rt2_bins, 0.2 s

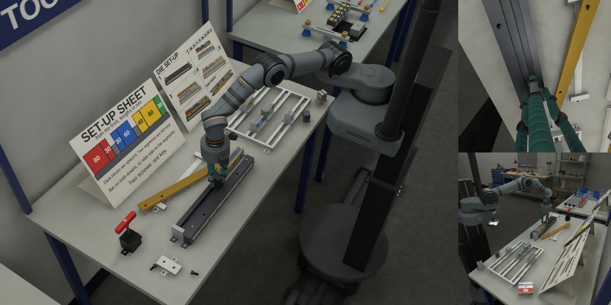R 420 480 925, -1 0 -100, 87 50 0, 35. Base. Camera -219 1428 2295, 36 -58 -73, -85 -53 0

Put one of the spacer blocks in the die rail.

0 128 126 124 128 128 128 206 128 128 128
